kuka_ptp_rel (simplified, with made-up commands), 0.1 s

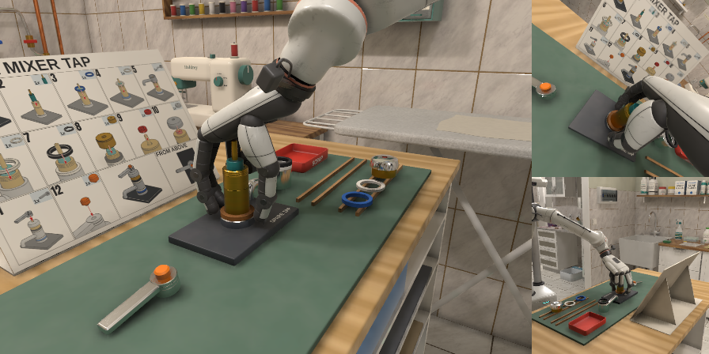R joints -36 15 100 -35 38 30, 602 356 49, -1 0 -100, 97 23 -1, 60, tips 21 26 177, 34 107 178, 9 107 178, -14 57 94, -30 55 84. Torso joints 367. Camera 181 697 296, 68 -65 -35, -69 -72 -2

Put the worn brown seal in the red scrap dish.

GRIP(48.9)
